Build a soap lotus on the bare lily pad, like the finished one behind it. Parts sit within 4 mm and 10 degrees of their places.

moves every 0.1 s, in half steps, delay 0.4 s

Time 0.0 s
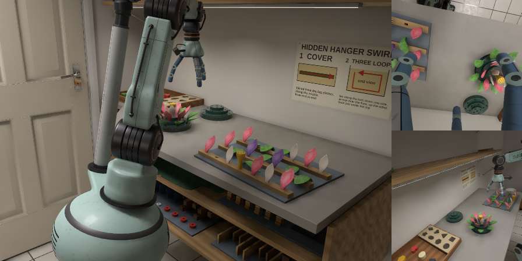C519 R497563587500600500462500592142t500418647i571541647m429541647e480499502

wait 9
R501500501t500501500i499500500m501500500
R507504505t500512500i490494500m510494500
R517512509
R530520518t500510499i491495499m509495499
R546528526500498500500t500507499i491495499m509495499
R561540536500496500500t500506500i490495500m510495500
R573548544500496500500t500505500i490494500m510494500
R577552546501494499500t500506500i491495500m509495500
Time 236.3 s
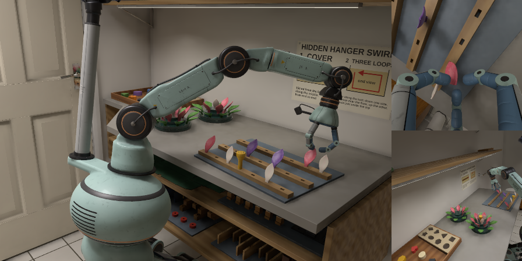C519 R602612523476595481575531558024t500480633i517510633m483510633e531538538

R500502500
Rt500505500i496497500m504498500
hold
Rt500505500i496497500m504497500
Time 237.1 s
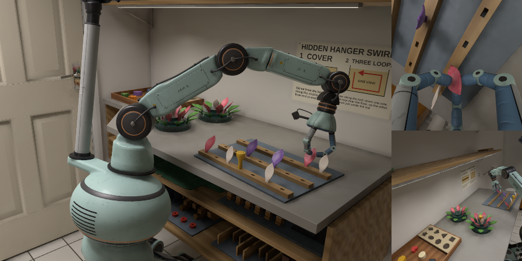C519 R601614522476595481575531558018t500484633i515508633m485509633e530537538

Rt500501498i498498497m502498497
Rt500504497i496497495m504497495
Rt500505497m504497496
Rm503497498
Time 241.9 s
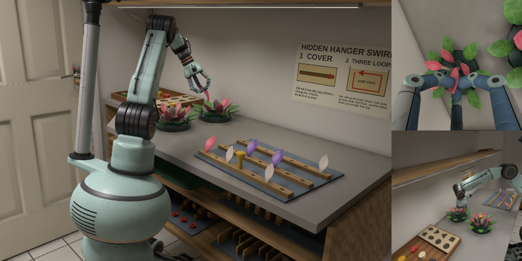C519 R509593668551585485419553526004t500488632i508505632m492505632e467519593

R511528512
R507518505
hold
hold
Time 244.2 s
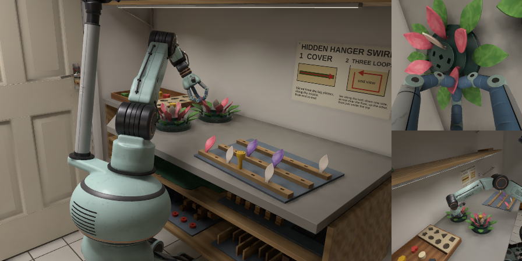C519 R510608679552584486419554523004t500488633i508505632m492504632e468532605

R500500500
hold
hold
hold
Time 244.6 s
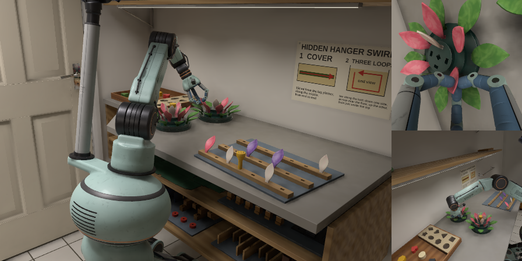C519 R510610679552584486419554523004t500488632i508505632m492504632e468532605

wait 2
Rm501496498
Rt500503498i500498499m501498499
Rt500499500i501500500m499500500
Rt500497500i502501500m498501500
Rt500497500i503502500m497502500
Rt500498500
Rt500500501i503502500m497502500
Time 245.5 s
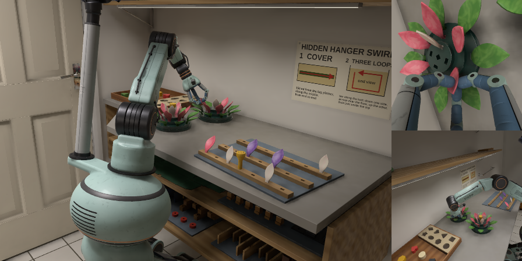C519 R510610679552584486419554523004t500488632i508505632m492505633e468532605

R501500499t500501500
hold
R500496500
R497494500
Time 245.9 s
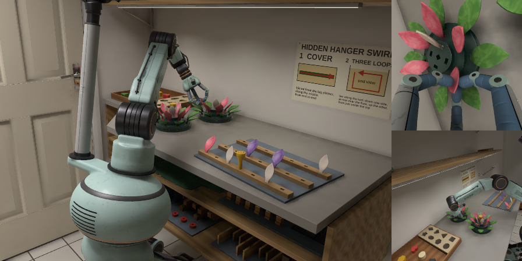C519 R510610679552584486419554523010t500485632i510506632m490506632e468532605

R493488501
R489484502
R487480504
R487478504
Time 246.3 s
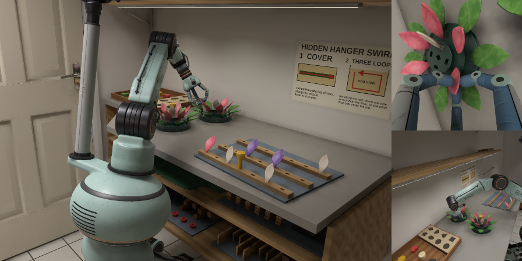C519 R510609679552584486419554523013t500486633i512507632m488507633e468532605

R490474498
R495474488t500499500i501500500m499500500
R504478478501502501500t500494500i505503500m495503500
R514484465501504501500
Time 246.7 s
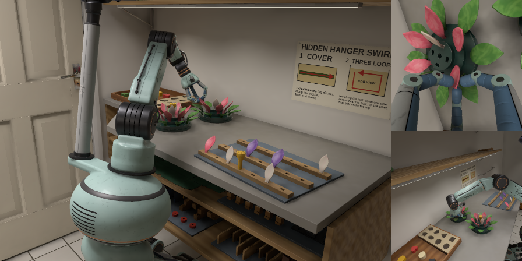C519 R508605679552584486419554523013t500486633i512507632m487507633e467531604

R531486445504508502500
R547488424508516503500
R558490406514524506500
R564492401520532506500
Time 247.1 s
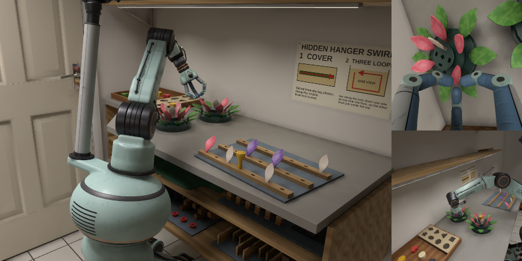C519 R507601677551585486419553524016t500484633i514508632m486508632e467528601

R567492395520540506500
R567492395518542508500
R568494397518540508500
R569494395518542508500
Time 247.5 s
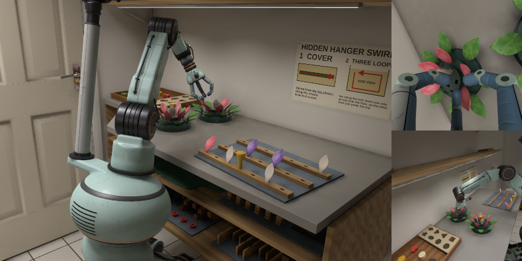C519 R516598662548587486421549536024t500480633i517510632m483510633e471517589

R567496395517542506500
R567496398515542508500
R567496398514542509500
R565496399512542508500
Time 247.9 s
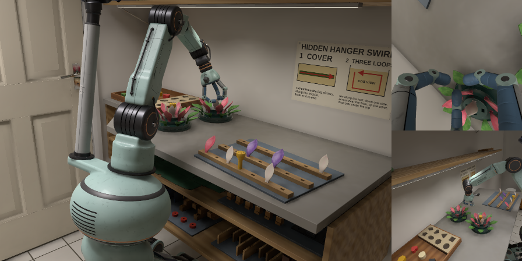C519 R531597638539591487434537565024t500480633i517510632m482510633e474507572

R567496398511542506500
R567498398510542507500
R567498398510544507500
R568498397508544506500
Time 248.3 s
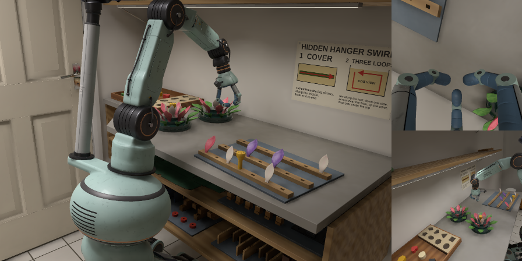C519 R547596613527595488460523589024t500480633i517510632m482510633e476502560

R567498398507544507500
R567498398505544509500
R567500398504544507500
R569500395504544507500
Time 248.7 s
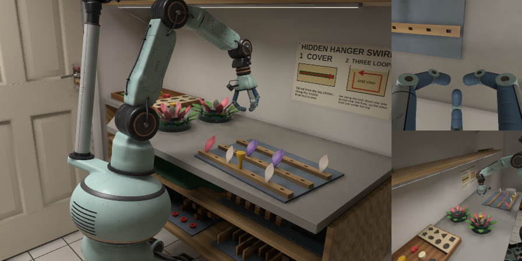C519 R561596590518598489491513599024t500480633i517510632m482510633e481503556

R568500397504544507500
R568500397501544507500
R568502397500544508500
R567502398500544508500
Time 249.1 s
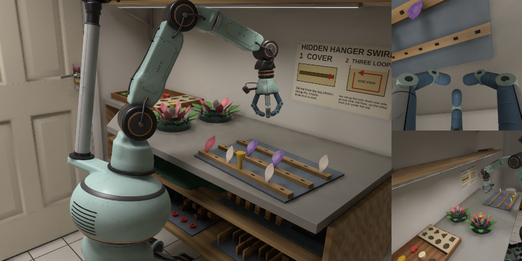C519 R574595570509599489519509598024t500480633i517510632m482510633e489505554

R567504398498544507500
R564504401497540506500
R561506403497534506500
R557508412498524504500
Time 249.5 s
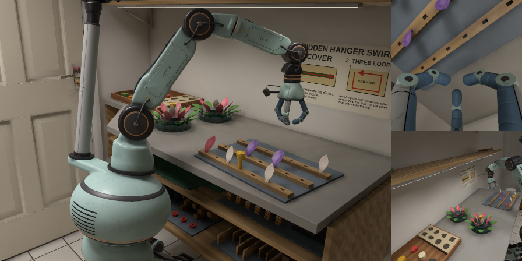C519 R588595547499600490550509586024t500480633i517510632m482510633e505513548

R547510424497516503500
R532512443497508500500
R520516463
R509522478
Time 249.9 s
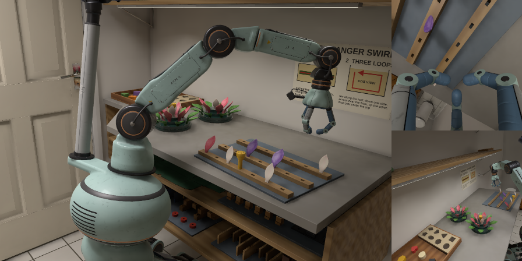C519 R602596525490599491573513567024t500480633i517510632m482510633e522526538

R502524487500500500500
R497518494
R499508499
hold
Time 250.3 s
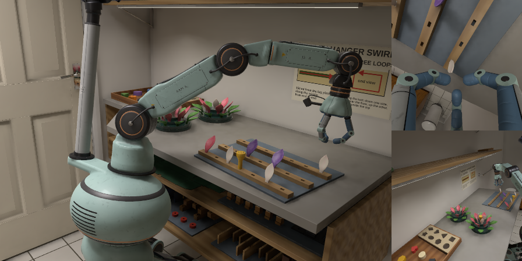C519 R609599512488599491578515561024t500480633i517510632m482510633e531537529

hold
R494514497499500499500
R490528493
R490532493
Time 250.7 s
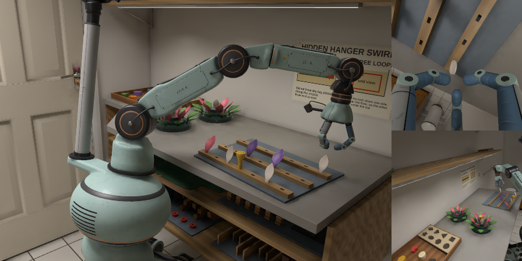C519 R609603510488599491578515561024t500480633i517510632m482510633e531538529

R493534493
R495530494
R494522497
R496512498
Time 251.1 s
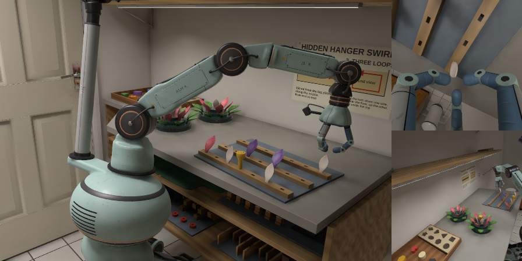C519 R608606509489599491578515561024t500480633i517510632m482510633e530536529

R499508499
hold
hold
Rt500506500i496497500m504497500
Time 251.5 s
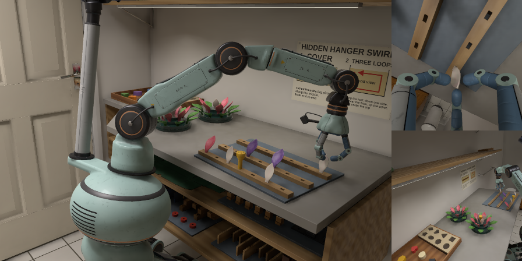C519 R607612508489599491578515561024t500480633i517510632m482510633e530536529

hold
Rt500505500m504498500
Rt500504500i496498500m505498500
Rt500504500i496498500m505498500
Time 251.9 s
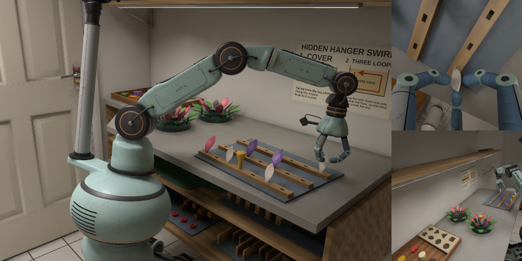C519 R607613508489599491578515561024t500480633i517510632m483510633e530536529

Rt500504500i496498500m504497500
Rt500504500i496498500m504497500
Rt500499500i498499500m500499500
Rt500501498i498498498m503498497
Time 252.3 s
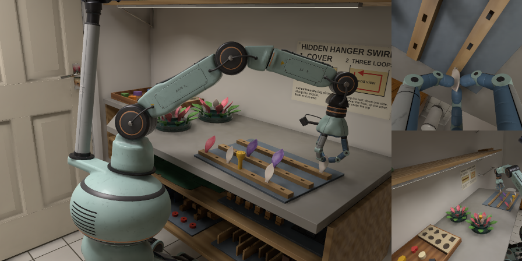C519 R607613508489599491578515561011t500487633i512507632m488507633e530536529

Rt500504497i496497496m505497495
Rt500505497
R500498500m504497497
R500494500m502496498
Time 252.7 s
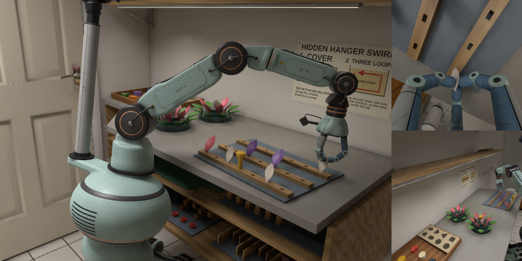C519 R607613508489599491578515561006t500489633i509506633m490505633e530536529

R501486501i498496498
R501480501
R500478500
R497478500
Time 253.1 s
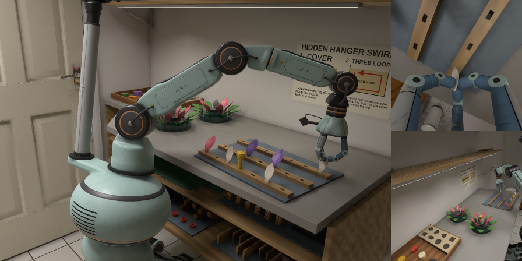C519 R607613508489599491578515561004t500490632i508506631m493506631e529535529

R500486500
R500494500
hold
Rm501495499
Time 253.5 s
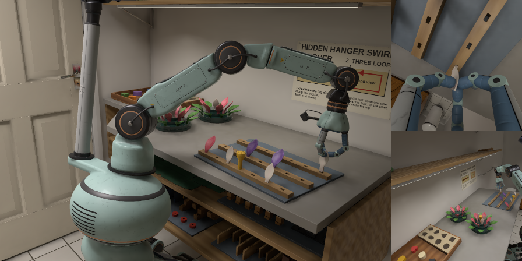C519 R607609508489599491578515561004t500490632i508506631m493506631e529535529

R499500501
R494496508
R488490516501498499500
R478488529501494499500
